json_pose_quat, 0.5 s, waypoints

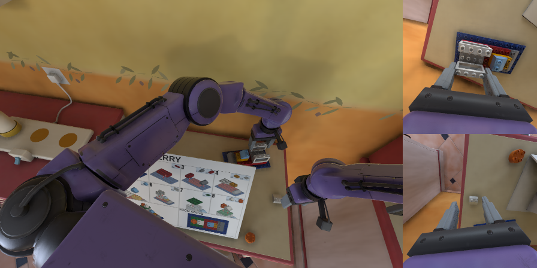R 397 -161 112, 0 0 -100, -56 83 0, 55. L 580 3 76, 0 0 -100, -56 83 0, 63. Base. Camera 114 33 738, 51 26 -82, 46 -89 0
{"right": {"position": [0.397, -0.161, 0.112], "rotation": [0.001, 0.295, -0.956, 0.000], "gripper": 0.055}, "left": {"position": [0.580, 0.003, 0.076], "rotation": [0.002, 0.296, -0.955, 0.000], "gripper": 0.063}, "base": [0.000, 0.000, 0.000]}

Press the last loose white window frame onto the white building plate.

{"right": {"position": [0.397, -0.161, 0.113]}, "left": {"position": [0.580, 0.005, 0.072], "gripper": 0.052}}
